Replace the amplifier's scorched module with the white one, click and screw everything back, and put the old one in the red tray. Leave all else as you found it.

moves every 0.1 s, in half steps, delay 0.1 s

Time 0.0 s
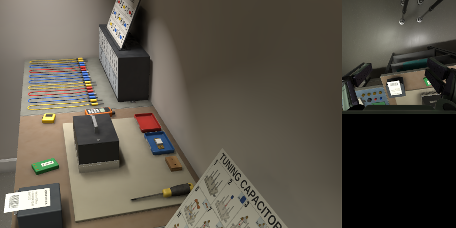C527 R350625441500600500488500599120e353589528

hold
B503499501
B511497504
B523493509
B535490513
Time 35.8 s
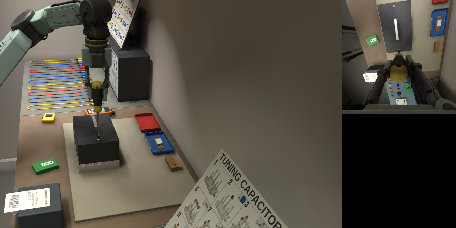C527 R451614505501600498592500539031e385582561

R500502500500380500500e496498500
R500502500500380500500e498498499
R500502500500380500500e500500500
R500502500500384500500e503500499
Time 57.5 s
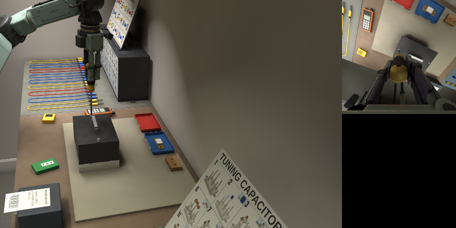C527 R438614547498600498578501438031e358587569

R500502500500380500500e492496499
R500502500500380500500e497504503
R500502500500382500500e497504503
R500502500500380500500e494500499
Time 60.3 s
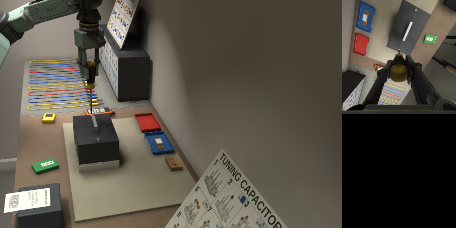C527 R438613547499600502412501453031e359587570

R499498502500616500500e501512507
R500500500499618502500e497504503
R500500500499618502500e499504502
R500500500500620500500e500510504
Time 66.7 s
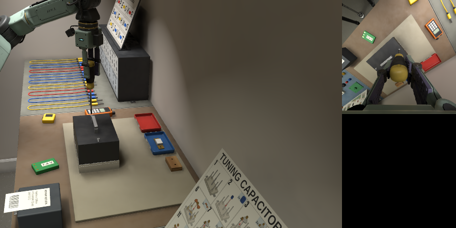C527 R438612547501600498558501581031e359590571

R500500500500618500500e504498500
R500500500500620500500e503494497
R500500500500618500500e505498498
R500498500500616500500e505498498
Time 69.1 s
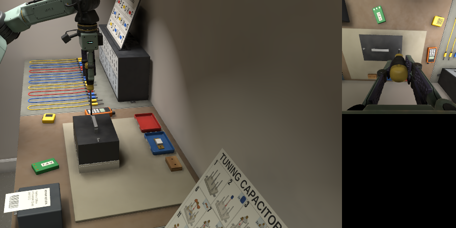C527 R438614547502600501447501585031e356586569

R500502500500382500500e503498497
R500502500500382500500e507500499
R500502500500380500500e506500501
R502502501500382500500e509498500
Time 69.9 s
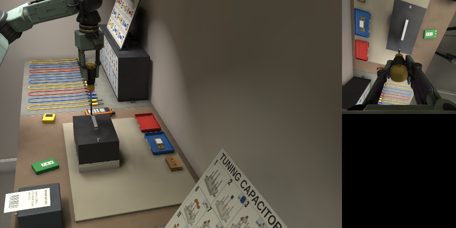C527 R438614547499600502427501432031e358585569

R500504500500474500500
hold
hold
R499496502
R499488502500510500500
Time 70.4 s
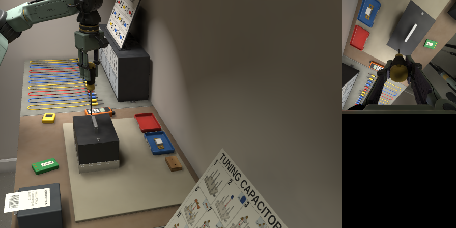C527 R438614547499600502435501424031e358585568

R500488500500550500500
R501494498500594500500e511518509
R500500500499614502500e510522511
R500500500500618500500e503514508
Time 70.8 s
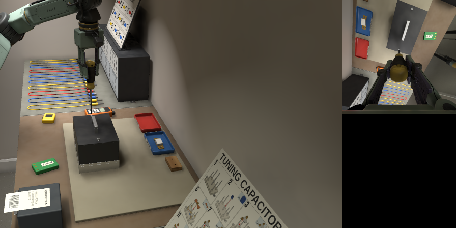C527 R438612547500600503407501462031e360589570

R500500500500620500500e495502502
R500500500500620500500e492496499
R500500500500618500500e499506502
R500500500500618500500e501508503
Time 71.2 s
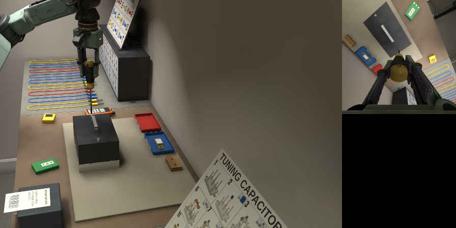C527 R438612547502600502412501548031e359590571

R500498500500620500500e497502501
R500498500500618500500e501504503
R500500500500618500500e502504501
R500502500499618502500e501498498
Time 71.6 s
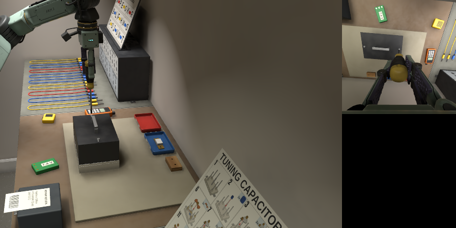C527 R438612547503600500483501599031e359591571

R499500502500620500500e499494497
R500498500500620500500e504502502
R500500500500618500500e506502501
R500500500500618500500e503496497
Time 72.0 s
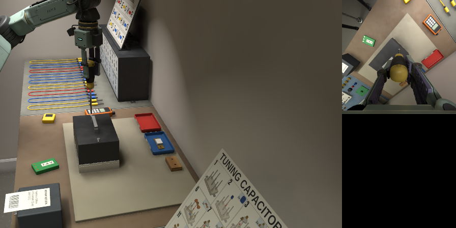C527 R438612547501600498567501575031e360591571

R500498500500620500500e502494496
R500498500500620500500e502492496
R500500500500620500500e504498500
R500500500500618500500e506500501
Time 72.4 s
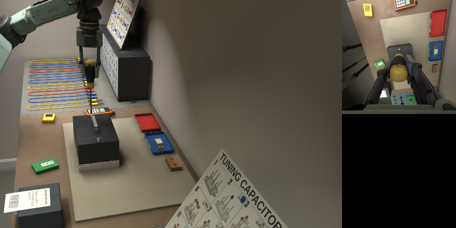C527 R438612547499600498600501495031e360590571

R500500500500618500500e503496499
R500500500500612500500e501496498
R501508498500568500500e498500499
R501514498500518500500e496500500
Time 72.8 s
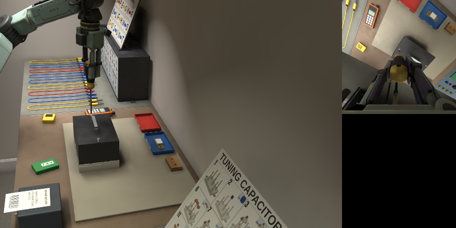C527 R438612547497600499564501423031e361589571

R500508500500454500500e483482493
R499502502500406500500e480472487
R499502502500386500500e484484491
R500502500500382500500e492498499
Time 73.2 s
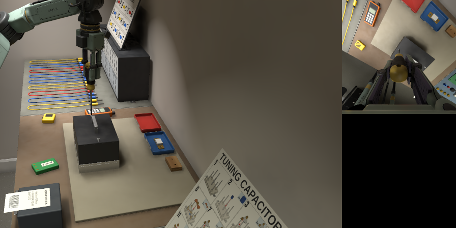C527 R438614547498600499585501448031e358586569

R500502500500382500500e497506503
R500502500500384500500e495504502
R500502500500382500500e497504503
R500502500500378500500e497504503
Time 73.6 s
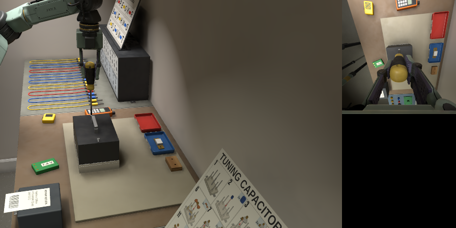C527 R438614547500600498590501543031e356586569

R500502500500382500500e497502501
R500502500500382500500e496500500
R500502500500382500500e498500499
R500502500500380500500e502504501
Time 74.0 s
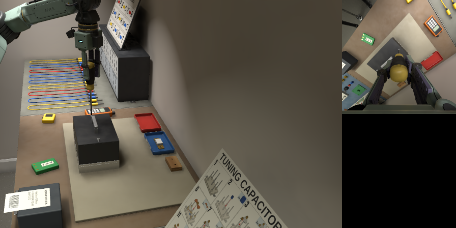C527 R438614547502600499523501597031e356586569

R500502500500380500500e500500500
R500502500500380500500e502500501
R500502500500380500500e504500500
R500502500500384500500e504500500
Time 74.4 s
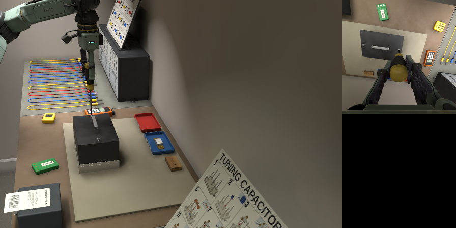C527 R438614547503600501438501578031e356586569

R500502500500380500500e505496498
R500502500500384500500e507498499
R502502501500382500500e507498499
R502504501500382500500e507498499
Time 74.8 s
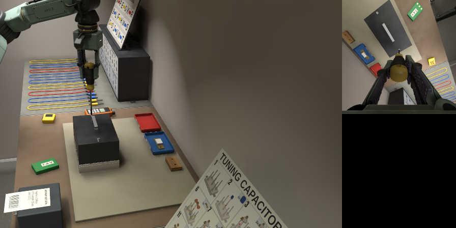C527 R438614547501600502400501500031e357586569

R500504500500382500500e506500501
R500504500500388500500e503498499
R500504500500430500500
R500504500500476500500
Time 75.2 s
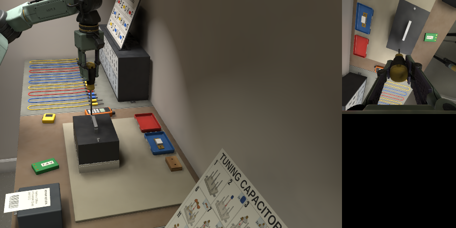C527 R438614547499600502432501427031e357584568

hold
hold
R502496501e508510506
R502488501500508500500e514514508
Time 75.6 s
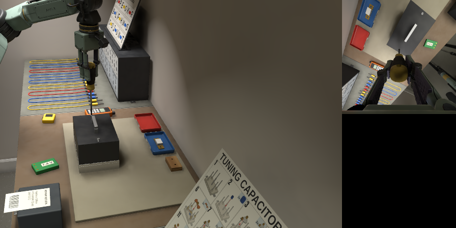C527 R438614547499600502435501424031e358585569

R500488500500550500500e512516507
R498496499500596500500e506514507
R500500500500616500500e507520509
R500500500500616500500e502510505
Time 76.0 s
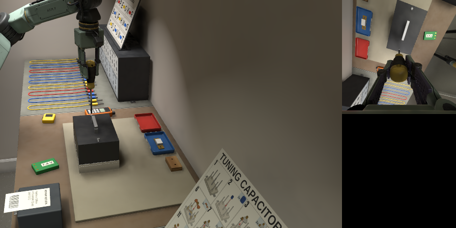C527 R438612547500600503407501462031e360589570

R500500500499620502500e494498499
R498498499499616502500e496500500
R500498500500618500500e498508504
R502500501500618500500e497504501
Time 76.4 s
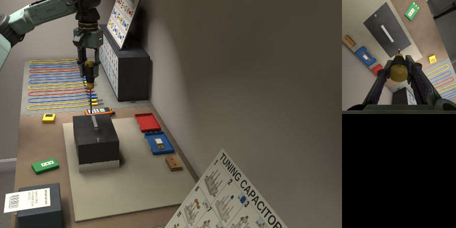C527 R438612547501600501408500539031e359589571

R500500500500620500500e497502501
R500500500500620500500e503508503
R499500502500618500500e501504503
R499500502500616500500e496496498
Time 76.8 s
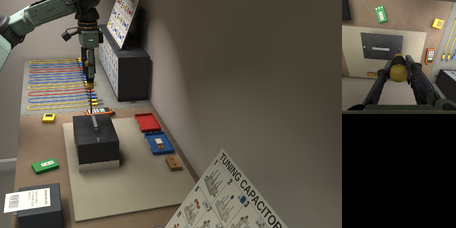C527 R438612547502600500484501599031e359591571

R500498500500618500500e499496497
R500500500500618500500e503498499
R500500500500620500500e504500500
R500500500500620500500e503496499
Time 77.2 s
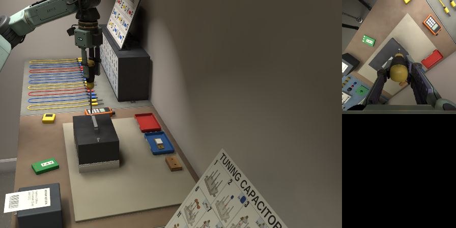C527 R438612547501600498566501575031e359590571

R500500500500620500500e507498499
R500498500500618500500e505498498
R500500500500618500500e505498498
R501500498500618500500e503494497
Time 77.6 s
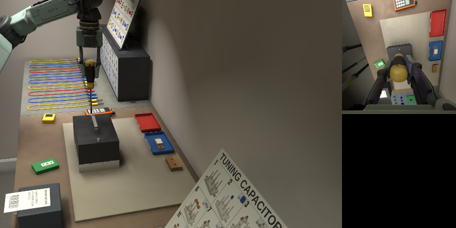C527 R438612547499600498600501495031e360590571

R501500498500618500500e500490496
R500500500500610500500e506502501
R500506500500570500500
R500512500500518500500
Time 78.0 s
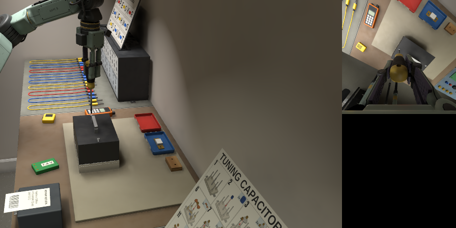C527 R438612547498600499564501423031e362590571

R500510500500454500500e483482493
R499504502500406500500
R499502502500384500500e478472486
R500502500500382500500e491494496
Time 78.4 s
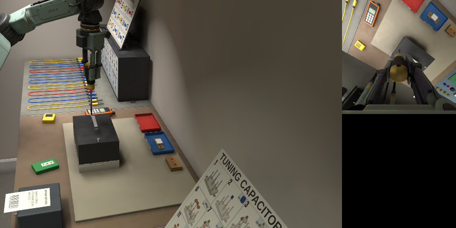C527 R438614547498600498591501458031e357586569

R500502500502384501500e497502501
R500502500500380500500e497504503
R499502502500382500500e493500501
R500502500500382500500e496500500
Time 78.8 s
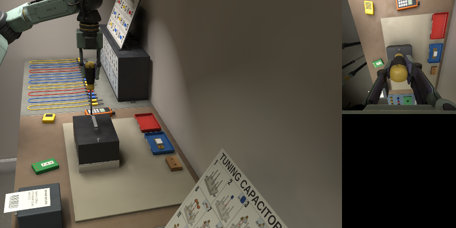C527 R438614547500600498590501544031e356586569

R500502500500382500500e497502501
R500502500500382500500e497502501
R500502500500382500500e499502502
R500502500500382500500e502504501
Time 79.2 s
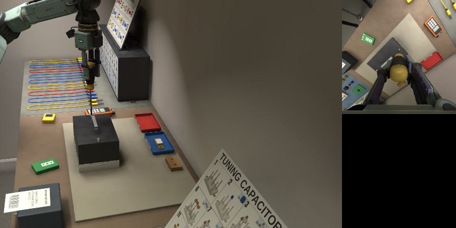C527 R438614547502600499522501598031e356586569

R500502500500382500500e503500499
R500502500500382500500e504500500
R501502498500380500500e504498500
R501502498500380500500e506500501
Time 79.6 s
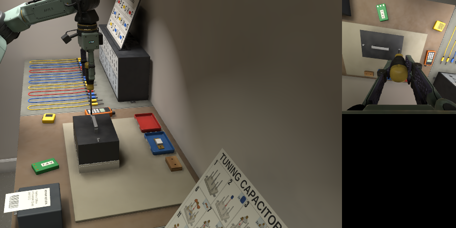C527 R438614547502600501438501579031e356586569

R502502501500380500500e505498498
R502502501500384500500e507498499
R500502500500384500500e504498500
R500502500500382500500e504500500
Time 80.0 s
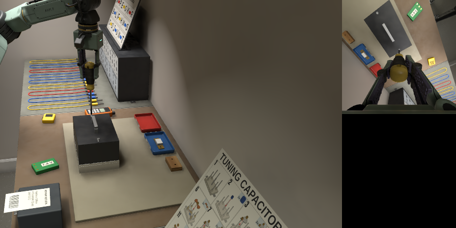C527 R438614547501600502401501511031e357586569

R500502500500380500500e504500500
R500504500500392500500e506502501
R500504500500430500500e506506502
R500504500500474500500
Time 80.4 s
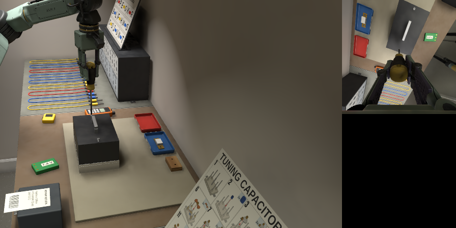C527 R438614547499600502431501427031e358586569

hold
hold
R502496501
R502488501500510500500
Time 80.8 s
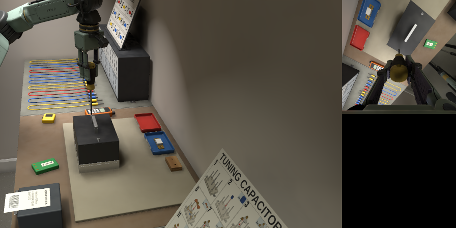C527 R438613547499600502435501424031e358586569

R500488500500550500500e507504503
R498494499500594500500e506512507
R500500500500614500500e505518509
R500500500500618500500e505518509
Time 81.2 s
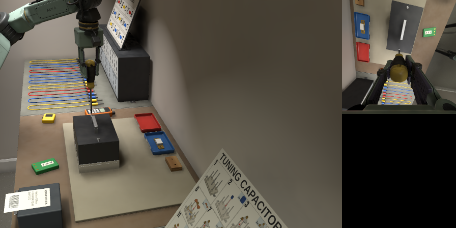C527 R438612547500600502404501473031e359588570

R500500500500618500500e500508504
R500500500500618500500e496500500
R500500500499616502500e494496498
R500498500500620500500e499504502
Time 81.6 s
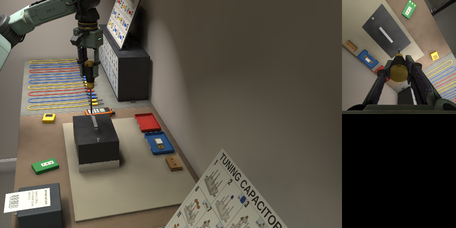C527 R438612547502600501418501557031e359589571

R500498500500620500500e499504502
R500500500500618500500e497502501
R500500500500618500500e503506503
R500500500500620500500e502502501
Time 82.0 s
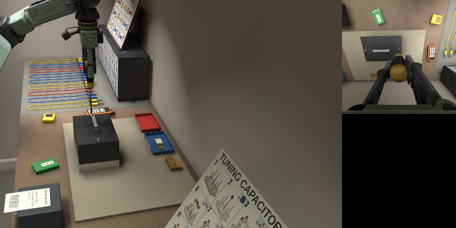C527 R438612547502600499484501599031e359590571

R499500502500618500500e499496497
R499500502500618500500e501496498
R500500500500620500500e501496498
R501500498500620500500e506500501
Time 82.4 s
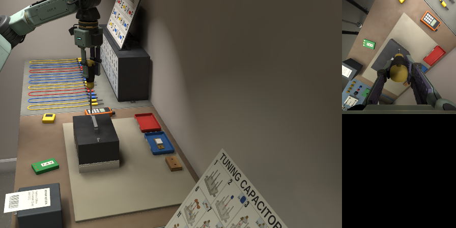C527 R438612547501600498575501567031e359590571

R500498500500618500500e504500500
R500498500500618500500e505496498
R500500500500616500500e503494497
R500500500500620500500e505498498
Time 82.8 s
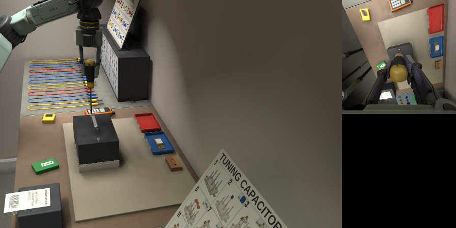C527 R438612547499600498599501484031e360589571

R500500500500620500500e503496497
R501500498500612500500e498488495
R501506498500570500500e493488495
R500512500500518500500
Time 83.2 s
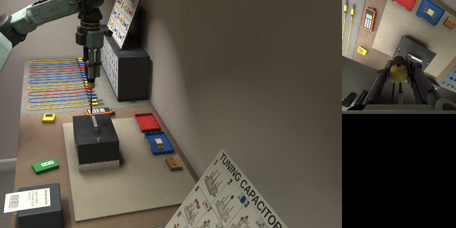C527 R438612547497600500562501421031e360588570

R499510502500456500500
R499504502500408500500
R499502502500386500500e489490495
R500502500502384501500e497504503
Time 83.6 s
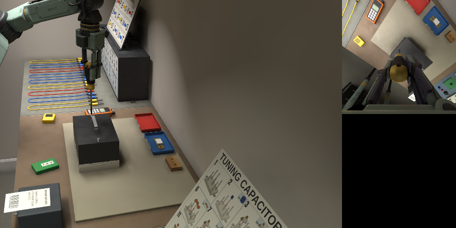C527 R438614547498600498590501456031e358585569

R500502500502384501500e498506504
R500502500500386500500e495504502
R499502502500382500500e495504502
R500502500500386500500e496500500
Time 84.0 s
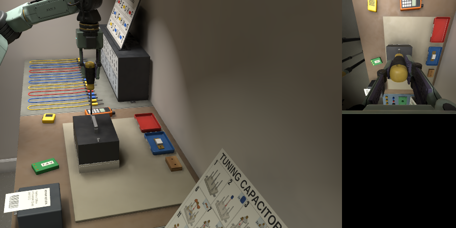C527 R438613547500600498586501551031e357586569

R500502500502386501500e497502501
R500502500502382501500e496500500
R500502500500382500500e497502501
R500502500500382500500e499504502
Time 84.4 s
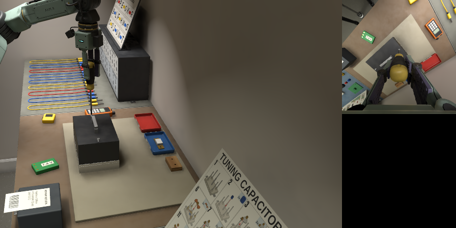C527 R438613547502600499516501599031e356586569

R500502500500384500500e500502500
R500502500500386500500e502502501
R500502500500384500500e503498499
R500502500500382500500e504498500
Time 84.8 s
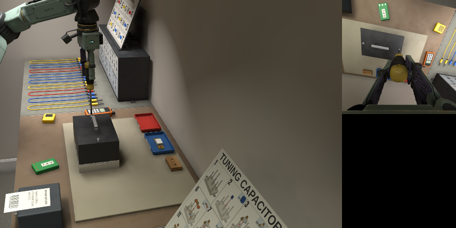C527 R438613547502600501435501576031e356586569

R500502500500382500500e504498500
R502502501500384500500e507500499
R502502501500386500500e507500499
R500502500500392500500e508504501
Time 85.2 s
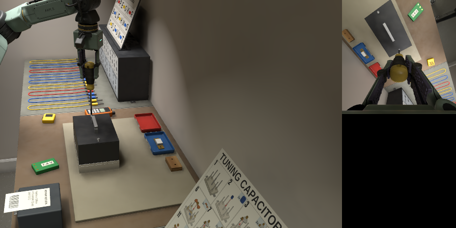C527 R438613547501600502400501499031e357586569

R500502500500430500500
Re503506503
hold
hold
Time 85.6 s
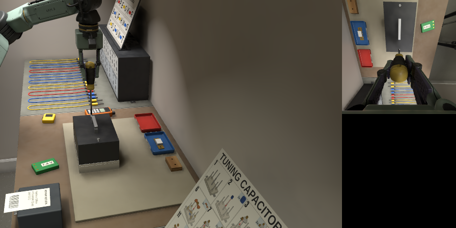C527 R438613547500600502405501468031e358587569

R500492500
R500484500
R500478500
R506480496500506500500
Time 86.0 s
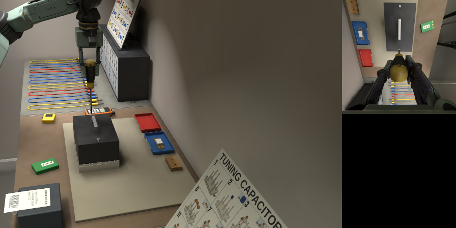C527 R438611547500600502405501469031e358585569

R537486479500536500500
R570494459500568500500
R576500435502578501500e594508489
R559500419500570500500e582502481
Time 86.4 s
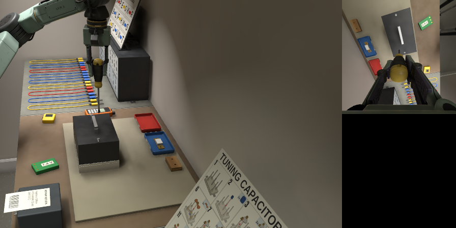C527 R450609539500600502400500509031e374587567

R542498407501560498500e572502479
R533500403499554497500e569502477
R531502402498550499500e566500474
R530502400498548499500e569498467
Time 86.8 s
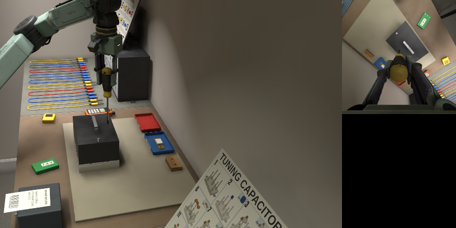C527 R458609518501600502413500550031e390587562

R530504402500546500500e569500462
R531506402499546502500e571502457
R539514410496542505500e572510455
R546526413492538508500e575520452
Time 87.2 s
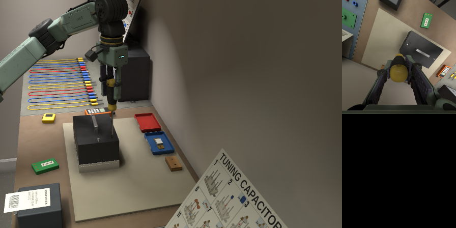C527 R466611497500600501435499576031e406587553

R553542427488532512500e575532452
R559554440487526516500e573542453
R563562449487522520500e572542444
R564566454488520523500e559526439
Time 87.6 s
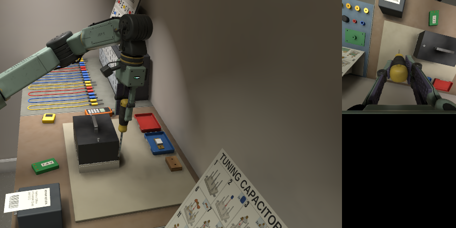C527 R479622483486599493453500588031e423595541

R562564457488518523500e559526430
R564564458488518523500e559528419
R561566459491518520500e554528410
R555566463492516518500e547526407
